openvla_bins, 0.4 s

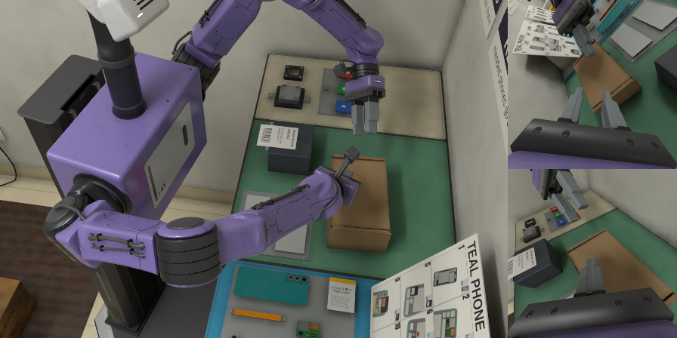R 213 18 1235, 42 -17 89, 86 40 -33, 0. L 267 -95 1295, -1 100 -8, -46 6 88, 36. Base. Camera 1107, 0 -63 -77

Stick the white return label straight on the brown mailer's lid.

128 128 128 128 128 128 0 128 127 129 128 128 128 97 102 127 141
